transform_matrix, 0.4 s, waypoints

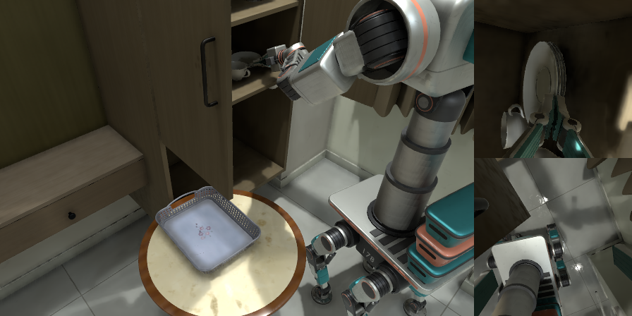R 330 -218 1110, 0 0 -100, 0 -100 0, 144. L 831 124 882, 89 14 -44, -43 -7 -90, 0. Camera -497 954 1588, 68 -37 -63, -48 -88 0
right matrix: 1.000 0.000 -0.002 0.330 0.000 -1.000 0.001 -0.218 -0.002 -0.001 -1.000 1.110; gripper: 0.144
left matrix: 0.158 -0.431 0.888 0.831 -0.987 -0.073 0.141 0.124 0.004 -0.899 -0.437 0.882; gripper: 0.000

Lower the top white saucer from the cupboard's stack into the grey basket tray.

right matrix: 1.000 -0.001 -0.002 0.330 -0.001 -1.000 0.001 -0.218 -0.002 -0.001 -1.000 1.109
left matrix: 0.159 -0.434 0.887 0.826 -0.987 -0.074 0.141 0.123 0.005 -0.898 -0.440 0.887
